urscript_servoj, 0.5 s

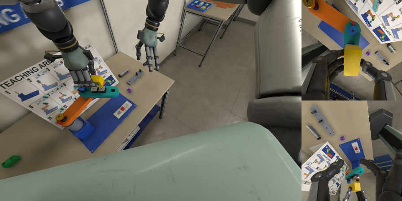R joints 114 25 -110 80 -69 42 -52, 579 -71 1114, -16 37 -92, -92 -40 0, 39, tips 0 -29 145, 23 102 129, 0 28 147, -23 102 129. L joints -51 146 67 112 -78 30 -26, 482 165 1134, -1 0 -100, 98 -19 -1, 32, tips 0 26 144, 23 -24 146, 0 -24 146, -23 -24 146. Torso joints 773. Base. Camera 122 -15 1483, 49 -11 -86, -22 -98 0
servoj([1.9905, 0.4310, -1.9193, 1.4005, -1.2049, 0.7405, -0.9087]) # right
rq_move(177) # right
set_thumb([0.000, -0.029, 0.145]) # right
set_index([0.023, 0.102, 0.129]) # right
set_middle([0.000, 0.028, 0.147]) # right
set_ring([-0.023, 0.102, 0.129]) # right
servoj([-0.8846, 2.5566, 1.1636, 1.9485, -1.3635, 0.5272, -0.4612]) # left
rq_move(190) # left
set_thumb([0.000, 0.026, 0.144]) # left
set_index([0.023, -0.024, 0.146]) # left
set_middle([0.000, -0.024, 0.146]) # left
set_ring([-0.023, -0.024, 0.146]) # left
set_torso([0.773])
set_base([0.000, 0.000, 0.0000])

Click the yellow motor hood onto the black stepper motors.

servoj([1.9892, 0.4310, -1.9196, 1.4002, -1.2041, 0.7402, -0.9090]) # right
rq_move(176) # right
set_thumb([0.000, -0.030, 0.145]) # right
servoj([-0.9305, 2.5568, 1.2215, 1.9324, -1.4128, 0.5092, -0.4749]) # left
rq_move(220) # left
set_thumb([0.000, 0.000, 0.134]) # left
set_index([0.023, -0.010, 0.142]) # left
set_middle([0.000, -0.010, 0.142]) # left
set_ring([-0.023, -0.010, 0.143]) # left
set_base([0.000, 0.000, -0.0003])
